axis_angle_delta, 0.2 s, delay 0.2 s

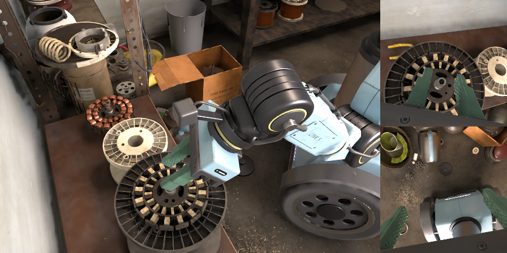R 420 39 326, 0 0 -100, 0 -100 0, 110. L 397 589 233, 61 23 -76, 36 -93 1, 34. Camera 274 833 632, 23 -64 -73, -94 -34 0

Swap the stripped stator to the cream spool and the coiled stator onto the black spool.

right position: 0.0 0.0 0.0
left position: 0.4 0.3 -2.9; rotation: 0.73 -0.12 0.67 0.2
